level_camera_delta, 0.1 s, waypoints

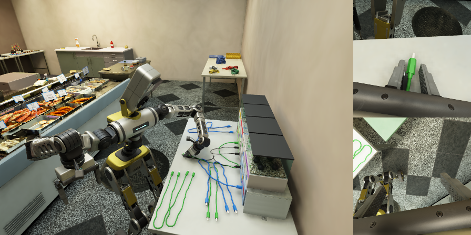R -343 548 527, 0 100 0, -66 0 -75, 110. L 50 895 1185, -58 74 35, 52 0 86, 29. Base. Camera 911, -1 45 89, 100 2 0

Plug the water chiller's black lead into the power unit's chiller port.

R501500501 L500500500500499500500 B500500500
